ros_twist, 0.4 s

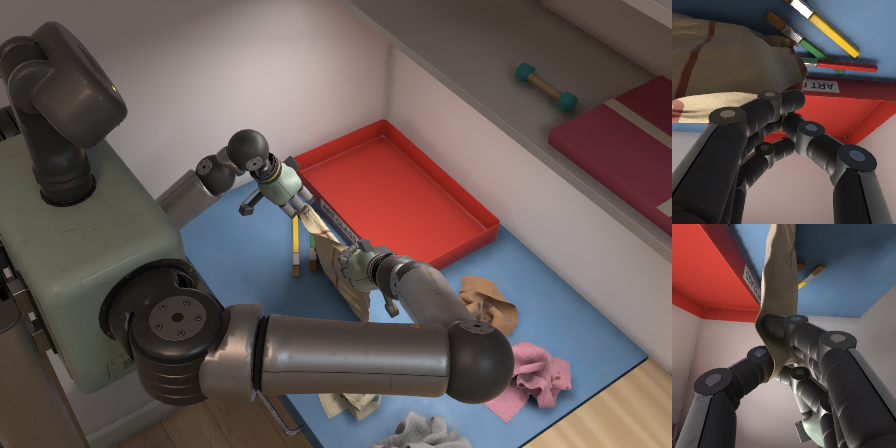R 526 1 209, 20 74 -65, -98 12 -17, 0, tips 0 -4 142, 23 -8 143, 0 9 150, -23 -7 143. L 526 197 205, 46 1 -89, 3 100 2, 0, tips 0 8 144, 23 6 143, 0 -8 149, -23 4 144. Base. Camera -92 -763 1349, 41 55 -73, 81 -59 1

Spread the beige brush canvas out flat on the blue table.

right_twist: {linear: {x: -0.050, y: 0.001, z: -0.037}, angular: {x: -0.07, y: -0.01, z: -0.02}}
right_gripper: {position: 0.000}
right_thumb: {thumb_x: 0.000, thumb_y: 0.000, thumb_z: 0.000}
right_index: {index_x: 0.000, index_y: 0.000, index_z: 0.000}
right_middle: {middle_x: 0.000, middle_y: 0.000, middle_z: 0.000}
right_ring: {ring_x: 0.000, ring_y: 0.000, ring_z: 0.000}
left_twist: {linear: {x: -0.050, y: 0.002, z: -0.030}, angular: {x: 0.01, y: 0.11, z: 0.00}}
left_gripper: {position: 0.000}
left_thumb: {thumb_x: 0.000, thumb_y: 0.000, thumb_z: 0.000}
left_index: {index_x: 0.000, index_y: 0.000, index_z: 0.000}
left_middle: {middle_x: 0.000, middle_y: 0.000, middle_z: 0.000}
left_ring: {ring_x: 0.000, ring_y: 0.000, ring_z: 0.000}
cmd_vel: {linear: {x: 0.000, y: 0.000}, angular: {z: 0.000}}
